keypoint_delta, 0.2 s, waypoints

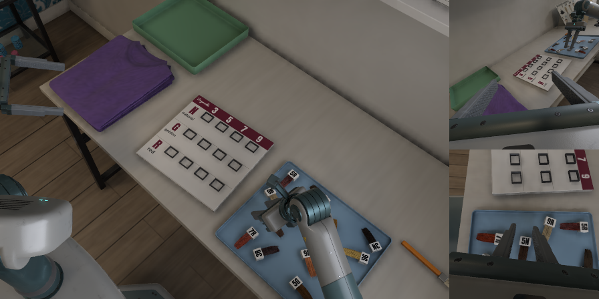R 124 1057 477, -30 88 37, 78 0 63, 39. L -419 845 724, 92 34 18, 14 14 -98, 128. Base. Camera 1103, 2 84 54, 100 -2 0

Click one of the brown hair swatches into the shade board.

R518491487502500503505500500 L500500500500500500500500500 B500501500
